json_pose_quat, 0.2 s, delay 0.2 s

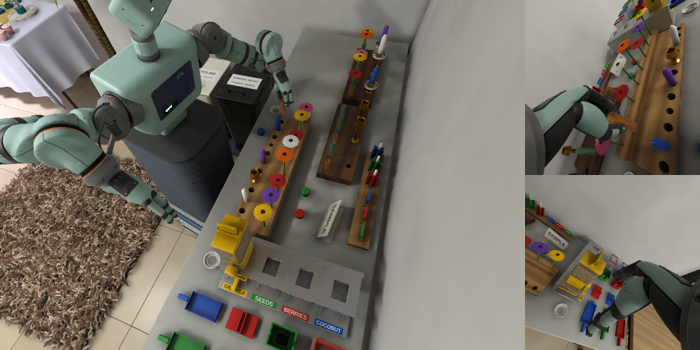R 429 -365 392, -2 5 -100, 100 -2 -2, 81, tips 13 -10 103, 18 89 104, 3 90 105. L 410 216 194, 0 1 -100, -90 43 0, 13, tips 13 -26 104, 17 -52 105, 4 -50 105. Base. Camera 793 -448 898, -34 43 -84, 85 53 -7
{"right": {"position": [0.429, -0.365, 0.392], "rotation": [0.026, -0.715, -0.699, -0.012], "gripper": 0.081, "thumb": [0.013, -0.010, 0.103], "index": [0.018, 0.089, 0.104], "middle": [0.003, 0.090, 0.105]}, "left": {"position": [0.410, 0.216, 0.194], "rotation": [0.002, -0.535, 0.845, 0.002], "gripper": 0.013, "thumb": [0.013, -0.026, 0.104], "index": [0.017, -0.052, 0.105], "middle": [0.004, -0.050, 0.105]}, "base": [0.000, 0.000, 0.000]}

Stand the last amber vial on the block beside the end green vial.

{"right": {"position": [0.429, -0.366, 0.392]}, "left": {"position": [0.462, 0.290, 0.218], "rotation": [-0.001, -0.595, 0.804, -0.001], "gripper": 0.000, "thumb": [0.014, -0.038, 0.100], "index": [0.017, -0.043, 0.102], "middle": [0.004, -0.047, 0.104]}}
